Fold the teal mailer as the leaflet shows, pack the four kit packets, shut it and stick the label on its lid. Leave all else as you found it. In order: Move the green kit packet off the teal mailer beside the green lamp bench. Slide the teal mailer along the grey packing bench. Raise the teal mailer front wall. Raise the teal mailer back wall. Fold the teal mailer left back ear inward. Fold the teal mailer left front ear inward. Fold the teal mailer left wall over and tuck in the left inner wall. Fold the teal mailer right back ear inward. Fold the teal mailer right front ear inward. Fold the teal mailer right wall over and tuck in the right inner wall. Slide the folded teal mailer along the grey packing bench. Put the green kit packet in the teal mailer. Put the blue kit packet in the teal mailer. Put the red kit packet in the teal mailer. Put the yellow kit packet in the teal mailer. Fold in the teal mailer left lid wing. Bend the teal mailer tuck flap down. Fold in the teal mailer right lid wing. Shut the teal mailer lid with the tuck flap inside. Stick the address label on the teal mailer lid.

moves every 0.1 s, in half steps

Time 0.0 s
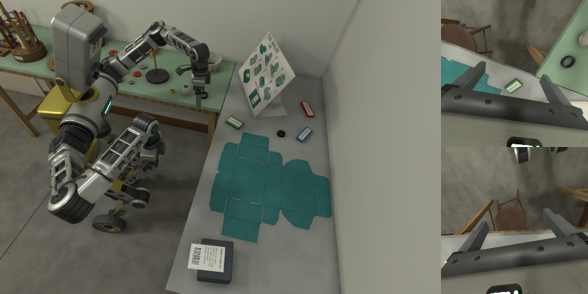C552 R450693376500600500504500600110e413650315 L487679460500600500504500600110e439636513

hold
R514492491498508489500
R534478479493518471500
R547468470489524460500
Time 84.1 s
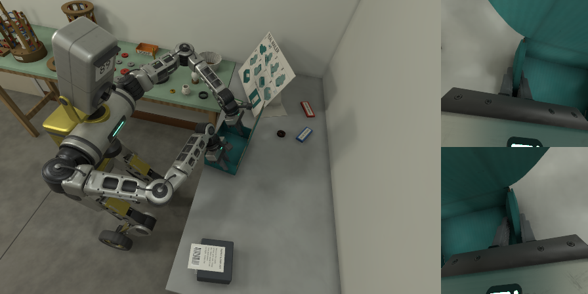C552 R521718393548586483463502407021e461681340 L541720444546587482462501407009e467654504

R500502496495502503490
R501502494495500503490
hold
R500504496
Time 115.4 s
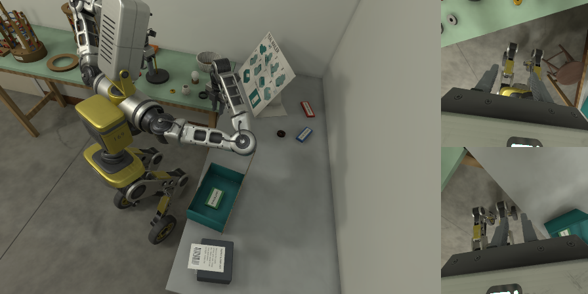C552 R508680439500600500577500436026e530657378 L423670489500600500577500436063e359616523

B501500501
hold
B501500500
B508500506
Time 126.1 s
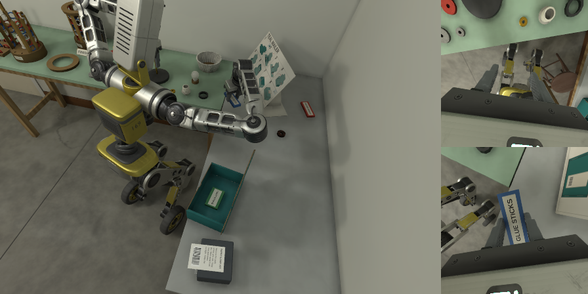C552 R525691474489597523590500544038e539651391 L427670505500600500583500444063e360616532

hold
B498500498
B498500498
B498500498
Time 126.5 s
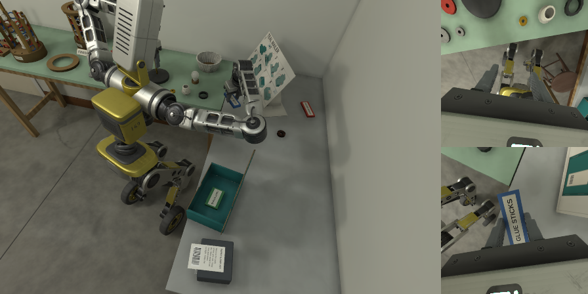C552 R525691473489597523590500543038e538651389 L427670504500600500583500443063e360616532

B497500497
B497500497
B497500497
B496500497
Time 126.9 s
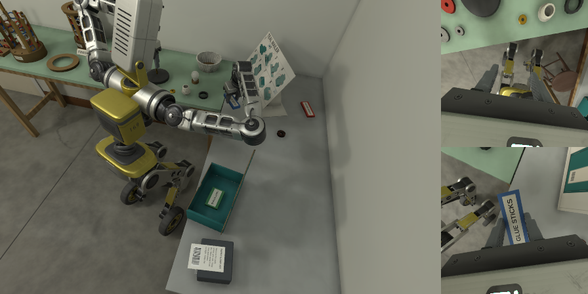C552 R525691471489597524590500543038e537651387 L427670503500600500582500443063e360616531

B496500496
B496500496
B496500496
B495500496
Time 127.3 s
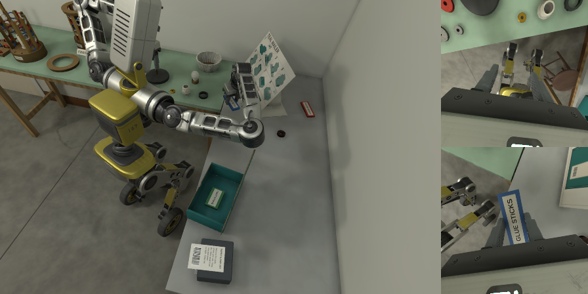C552 R524691468489597524591500541038e535651384 L427670501500600500581500442063e360616530

B495500496
B495500495
B495500495
B495500495
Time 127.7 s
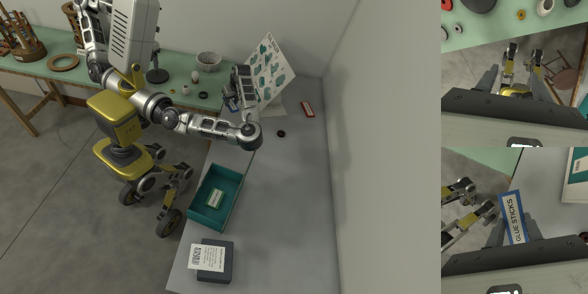C552 R523691465490597524592500540038e533651381 L426670499500600500580500441063e360616529

B495500495
B495500495
B495500495
B495500495
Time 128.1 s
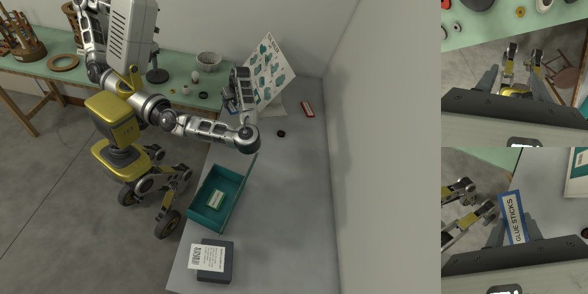C552 R522691461490597524592500539038e531651377 L426670497500600500580500439063e361616528

B494500495
B494500495
B495500495
B495500495
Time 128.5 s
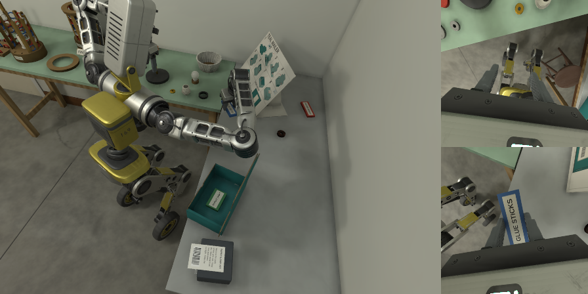C552 R521691457490597524593500537038e529651373 L425670495500600500579500438063e361616527

B495500496
B495500496
B495500495
B495500495
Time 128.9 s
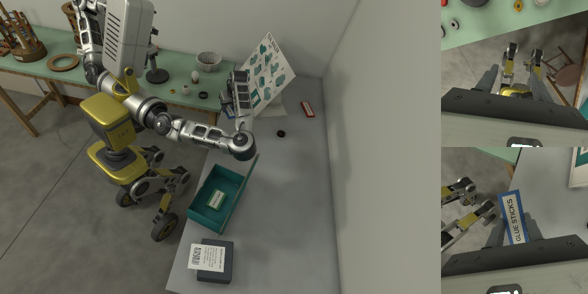C552 R520691454491597524593500536038e527651370 L425670493500600500578500437063e361616526

B496500496
B496500496
B496500496
B496500497
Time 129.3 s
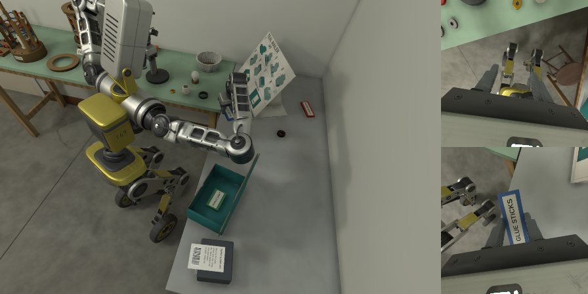C552 R519691451491597524594500535038e525651367 L425670492500600500577500436063e361616525

B497500497
B497500497
B497500497
B497500498
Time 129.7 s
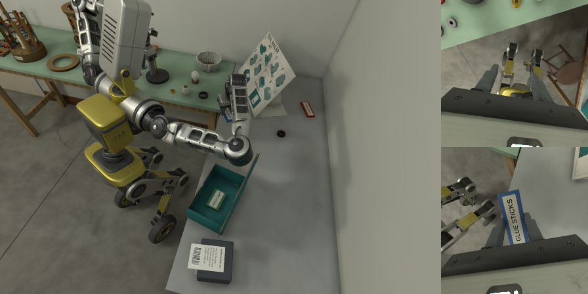C552 R519691449491597524594500534038e523651365 L424670490500600500576500435063e361616525

B498500498
B498500498
hold
hold
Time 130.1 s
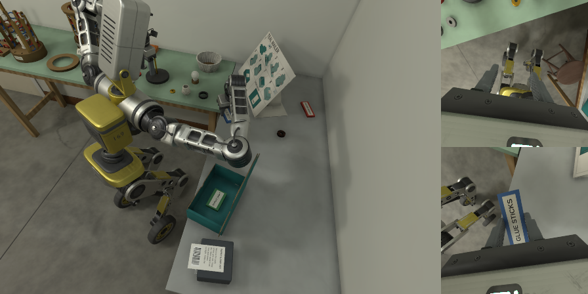C552 R518691448491597525594500533038e522651364 L424670490500600500576500435063e361616524

B499500499
hold
B497500497
B487500488
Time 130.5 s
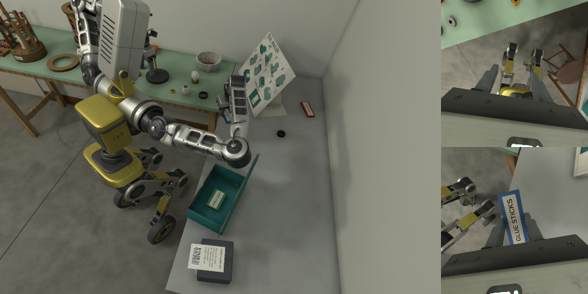C552 R518691447491597525594500533038e522651363 L424670489500600500576500435063e361616524

B475501477
B469501472
R499498498 B475500477
B490500488
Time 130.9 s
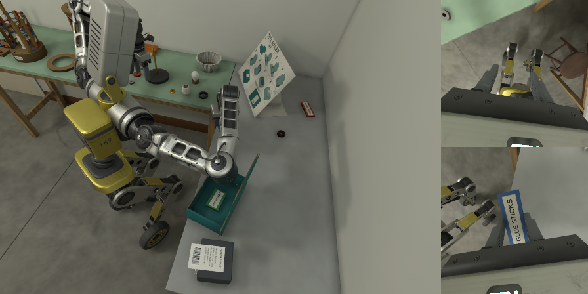C552 R511691430493596525597500526038e509651346 L421670479500600500571500429063e360616519

B500500491
B502500481
B500500467
B499500455
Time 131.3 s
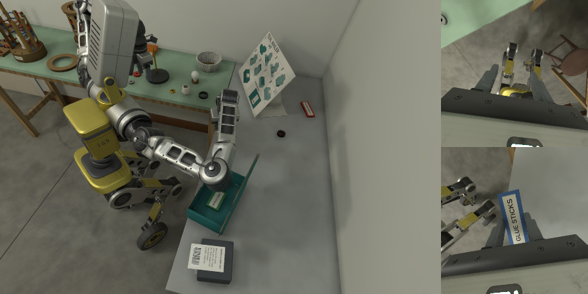C552 R512691424495597525598500520038e505651340 L425670478500600500566500425063e366616521

B498500445
R501500497 B498500436
B497500430
L502500499 B497500427
